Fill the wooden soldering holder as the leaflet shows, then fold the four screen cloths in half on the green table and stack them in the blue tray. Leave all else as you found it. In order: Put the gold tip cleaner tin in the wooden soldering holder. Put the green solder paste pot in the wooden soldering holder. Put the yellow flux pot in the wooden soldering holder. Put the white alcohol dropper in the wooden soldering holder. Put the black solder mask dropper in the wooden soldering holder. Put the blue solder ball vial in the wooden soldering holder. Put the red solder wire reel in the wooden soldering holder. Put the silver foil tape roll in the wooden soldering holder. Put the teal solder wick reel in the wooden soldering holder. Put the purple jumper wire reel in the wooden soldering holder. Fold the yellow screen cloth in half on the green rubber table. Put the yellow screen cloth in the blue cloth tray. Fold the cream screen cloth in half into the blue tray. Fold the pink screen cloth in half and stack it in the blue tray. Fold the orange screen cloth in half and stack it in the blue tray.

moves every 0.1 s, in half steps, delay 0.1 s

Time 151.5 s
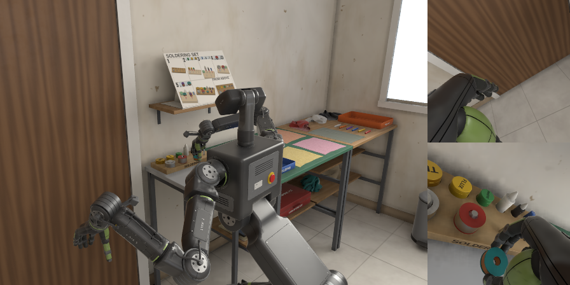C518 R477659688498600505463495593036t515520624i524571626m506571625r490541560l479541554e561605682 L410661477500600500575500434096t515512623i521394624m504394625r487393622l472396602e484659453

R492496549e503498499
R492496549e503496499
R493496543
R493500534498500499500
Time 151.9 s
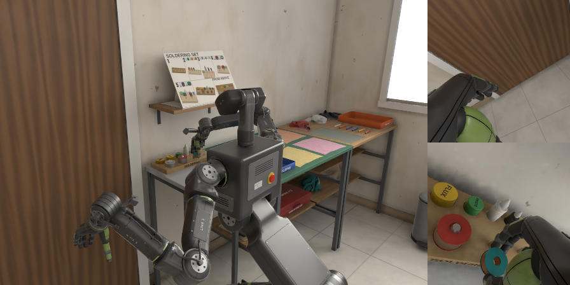C518 R475659697498600505463495593036t515520624i524571626m506571625r490541560l479541554e562604682 L410661477500600500575500434096t515512623i521394624m504394625r487393622l472396602e484659453

R492502527
R490500522497500501500
R489500519496500500500
R490502517496500498500
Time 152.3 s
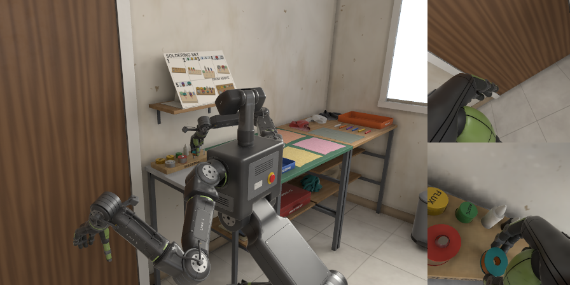C518 R473659702499600502463497593036t515520624i524571626m506571625r490541560l479541554e560605682 L410661477500600500575500434096t515512623i521394624m504394625r487393622l472396602e484659453

R491502515496500498500
R492502512
R497500507498500499500
R498500504
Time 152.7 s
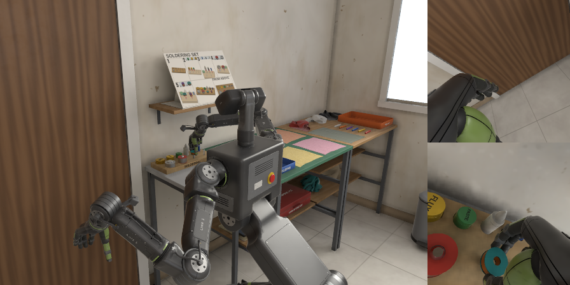C518 R471659705500600500463500593036t515520624i524571626m506571625r490541560l479541554e558605682 L410661477500600500575500434096t515512623i521394624m504394625r487393622l472396602e484659453

hold
hold
hold
R501502503
R502504501497500501500
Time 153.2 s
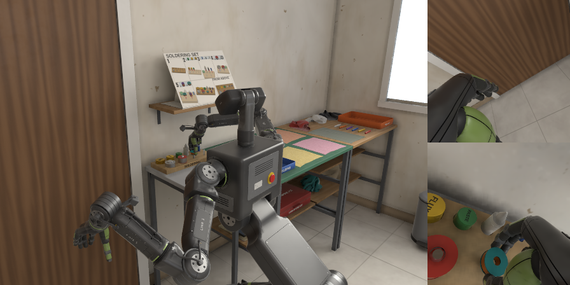C518 R471659705500600500463500593036t515520624i524571626m506571625r490541560l479541554e558605682 L410661477500600500575500434096t515512623i521394624m504394625r487393622l472396602e484659453

R500508500
R499510502
R499510502
R500510500
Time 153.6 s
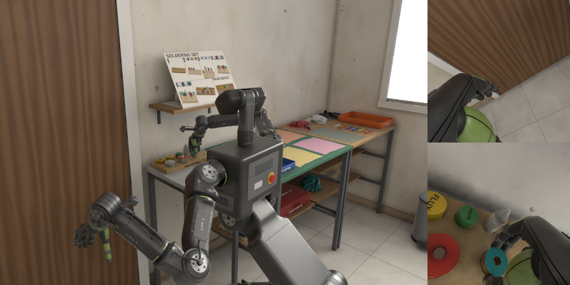C518 R471661705500600499463501593036t515520624i524571626m506571625r490541560l479541554e558606682 L410661477500600500575500434096t515512623i521394624m504394625r487393622l472396602e484659453

R502510501t499505499r500501499
R502512501
R501512503
R499510502
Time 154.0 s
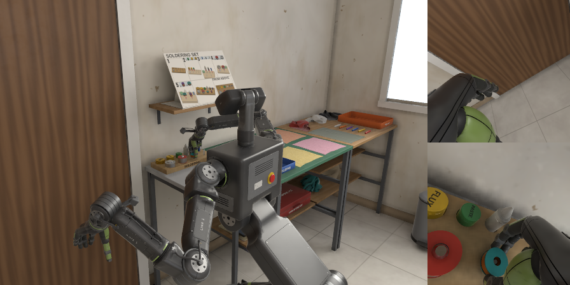C518 R471664705500600499463501593036t514520624i524570626m506571625r490542559l479541554e558607683 L410661477500600500575500434096t515512623i521394624m504394625r487393622l472396602e484659453

R500510500
R502510501
R501508503
hold
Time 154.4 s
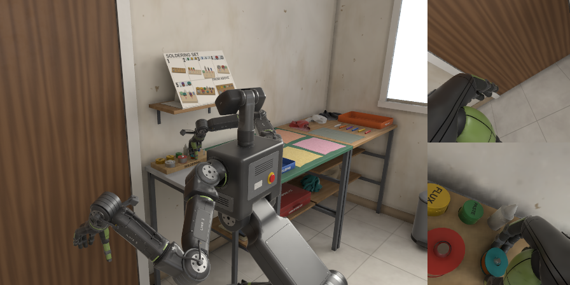C518 R471666705499600499463500593036t514519624i524570626m506571625r490542559l479541554e558608683 L410661477500600500575500434096t515512623i521394624m504394625r487393622l472396602e484659453

Rt502507499
R501500503t502509499i499496499m500496499r499501499l500500499
hold
Rr500501498l500501499
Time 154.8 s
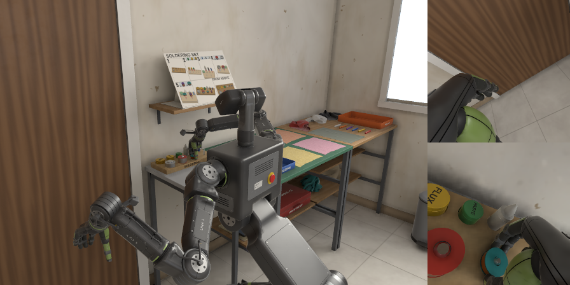C518 R471666705500600499463500593036t515520624i524570625m506571625r490542558l478541553e558608683 L410661477500600500575500434096t515512623i521394624m504394625r487393622l472396602e484659453

Rl500501499
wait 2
R500500500t500505500i500498500m500498500
Rt500501500i500499500m500499500
Rt500498500i500502500m500502500
Rt500496500i500504500m500504500
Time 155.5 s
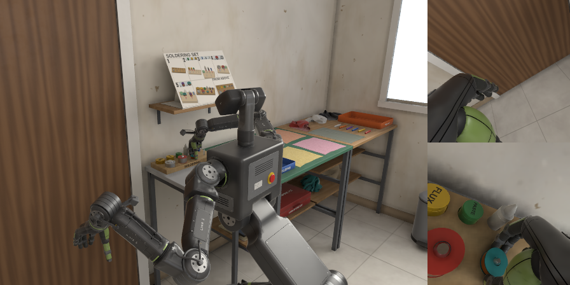C518 R471666704500600499463500593038t515518625i524571626m506572625r490543557l478542552e558608683 L410661477500600500575500434096t515512623i521394624m504394625r487393622l472396602e484659453

Rt500494500i500509500m500508500r500499502l500500501
Rt500496500i500510500r500500503l501498503
Rt500499500i499508500r500498505l500499502
Ri499505500m500501500r500500504l501498503
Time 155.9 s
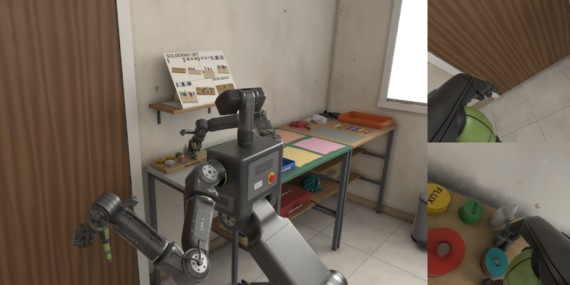C518 R471666704500600499463501593051t515514625i524581625m506579625r490542561l478540554e558608683 L410661477500600500575500434096t515512623i521394624m504394625r487393622l472396602e484659453

Rl501498503
Ri500501500r500500502
Ri500499500l500500502
Rr500500502
R501498503i501498500r500500502l500500501
R502492501502500501500i501498499r500499501l500500501
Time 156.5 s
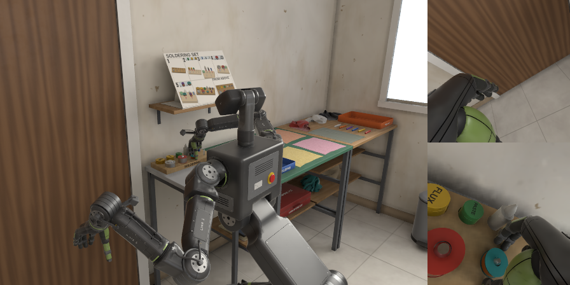C518 R471665704500600499463501593051t515514625i523582626m506579625r490541565l479539558e558608683 L410661477500600500575500434096t515512623i521394624m504394625r487393622l472396602e484659453

R502484501504500502500i500498500r500499501l500500501
R502478501503500504500
R505476498505500504500
R512476497504498506500i500499500
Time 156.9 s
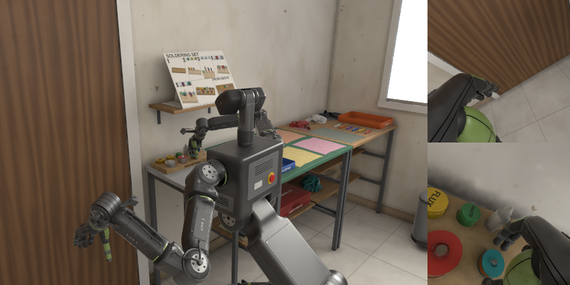C518 R471662704498600502463498593050t515514625i524580625m506579625r490540566l479539559e559607683 L410661477500600500575500434096t515512623i521394624m504394625r487393622l472396602e484659453

R524476496502494510500
R541478493499492515500
R555486491496490518500
R562496491495488515500
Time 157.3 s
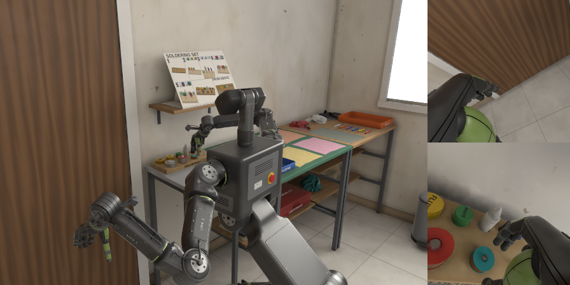C518 R478657703489599503460493591050t515514625i524579625m506579625r490540566l479539559e574608682 L410661477500600500575500434096t515512623i521394624m504394625r487393622l472396602e484659453

R561506493493488510500
R558512494493490506500
R551514495494492504500
R538512498495494502500
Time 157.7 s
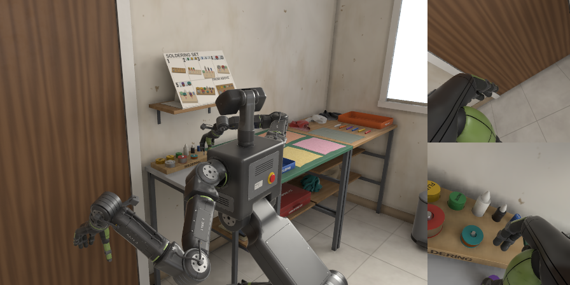C518 R491658701482598498453493588050t515514625i524579625m506579625r490540566l479539559e590613679 L410661477500600500575500434096t515512623i521394624m504394625r487393622l472396602e484659453

R525508498495496502500
hold
hold
hold
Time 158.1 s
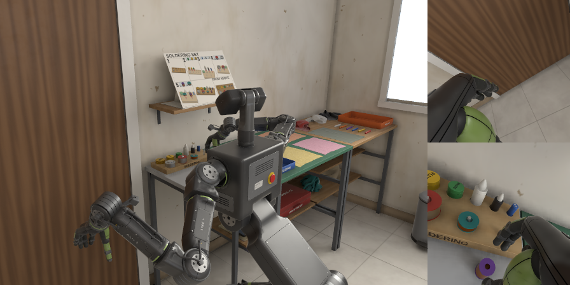C518 R495660700480598495451495587050t515514625i524579625m506579625r490540566l479539559e594615678 L410661477500600500575500434096t515512623i521394624m504394625r487393622l472396602e484659453

hold
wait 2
R498502504
hold
hold
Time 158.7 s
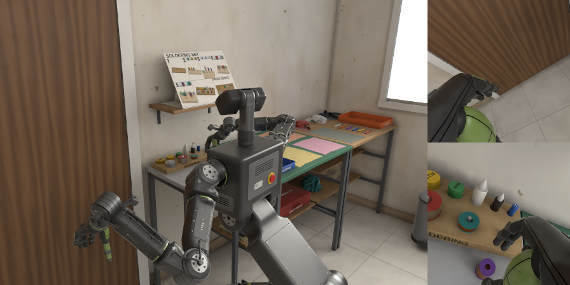C518 R495660701481598495451495587050t515514625i524579625m506579625r490540566l479539559e594615678 L410661477500600500575500434096t515512623i521394624m504394625r487393622l472396602e484659453

hold
R499508502t500502500i500499500m500499500
R500516500501500498500t500506499i500497499m500497499r500500498l500501499
R500524500t500502500i500499500m500499500r499500500l501500500
R497528501t500505500i500497500m500497500r500500499l500500499
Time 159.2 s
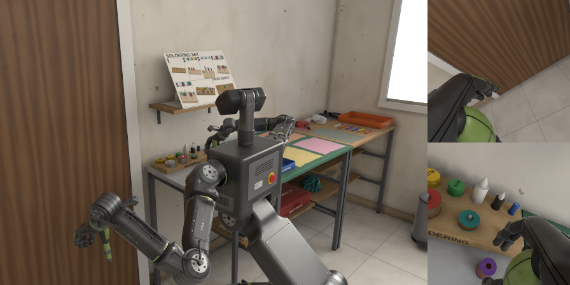C518 R495662700481598495451495587045t515518624i524577625m506577625r490540565l478539559e594615678 L410661477500600500575500434096t515512623i521394624m504394625r487393622l472396602e484659453

R499532502t500501500i500500501m500500501r500500501l500500501
R500530500t500506499i500497500m500497500r500500499l500500499
R500522500t500502500i500499500m500499500r500500501l500500501
R499514502t500498500i500498500
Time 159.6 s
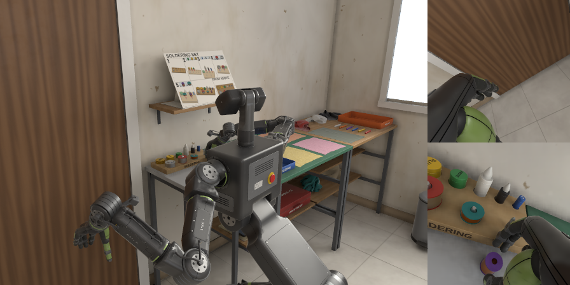C518 R495669700481598495451495587039t515522624i524576625m506575625r490540565l478539559e593617678 L410661477500600500575500434096t515512623i521394624m504394625r487393622l472396602e484659453

R499512502
hold
Rm500500501
hold
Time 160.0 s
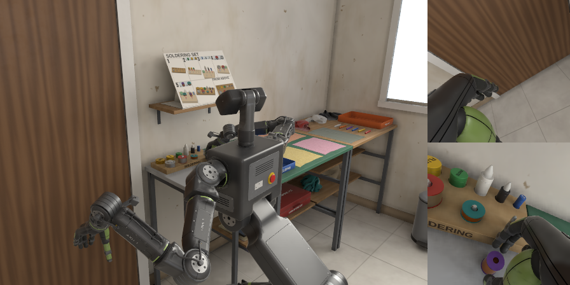C518 R495669701481598497451493587040t515519624i524574626m506574625r490540566l478539560e593617678 L410661477500600500575500434096t515512623i521394624m504394625r487393622l472396602e483659453

Rt500504500i500495500m500496501
hold
Rt500504500i500494500m500495500
Rt500504500i500494500m500494500
Ri500494500
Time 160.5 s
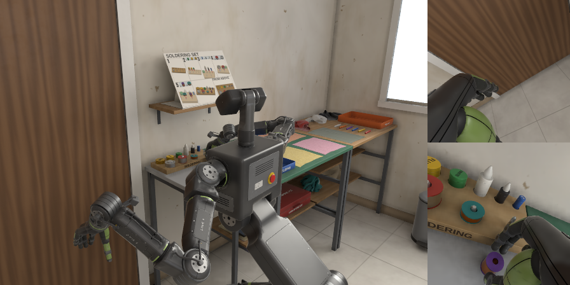C518 R495669701481598497451493587030t515523624i524567626m506570625r490540566l478539560e593617678 L410661477500600500575500434096t515512623i521394624m504394625r487393622l472396602e483659453

Rt500504500i500494500m500495500
Rt500504500i500499500m500495500
Rt500499500m500495500
Rt500501499i500497499m500499499
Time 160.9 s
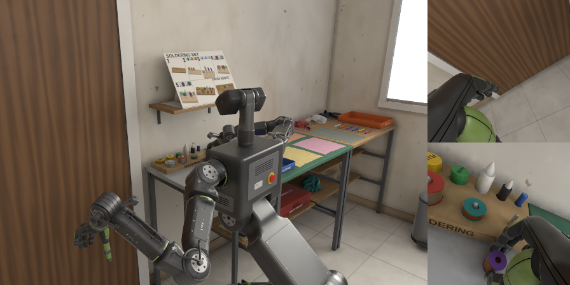C518 R495670700481598495451495587025t515525625i524565626m506565626r490540566l478539560e593617678 L410661477500600500575500434096t515512623i521394624m504394625r487393622l472396602e484659453

Rt500506499i499494499m500498499r500500499l501500499
Rt500508499m500499499r500500497l501500497
Rt501507499i500497499
Rm500498499r500500497l500500497
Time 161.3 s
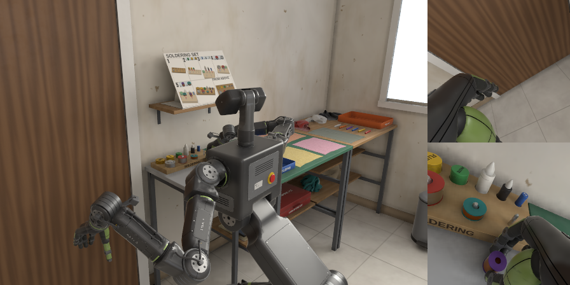C518 R495670700481598495451495587024t515525624i524563626m506565625r490540564l479539558e593617678 L410661477500600500575500434096t515512623i521394624m504394625r487393622l472396602e484659453

Ri500496499r500500497
Ri499496499l500501498
hold
Rr500501498l500501499
hold
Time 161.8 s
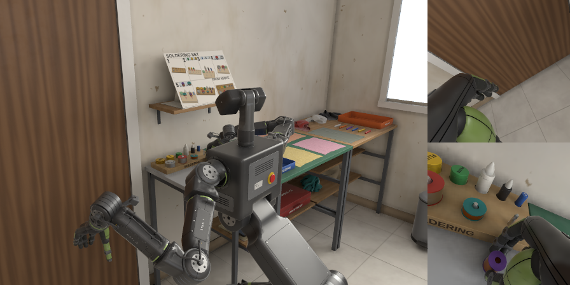C518 R495670700481598495451495587024t515525624i524563626m506565625r490541560l478540554e593617678 L410661477500600500575500434096t515512623i521394624m504394625r487393622l472396602e484659453

hold
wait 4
R500494500
R500486500
R500478500
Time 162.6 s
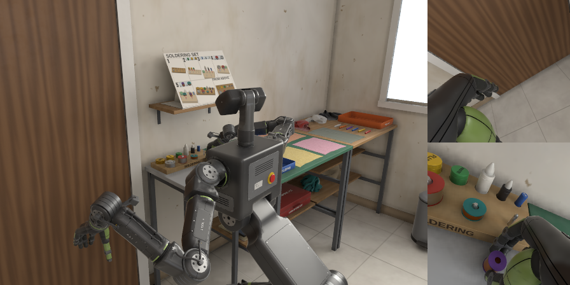C518 R495669700482598495451495587024t515525624i524563626m506565625r490541559l478540554e593617678 L410661477500600500575500434096t515512623i521394624m504394625r487393622l472396602e484659453

R500474500
R500470500
R499472502
R497470505e498486499
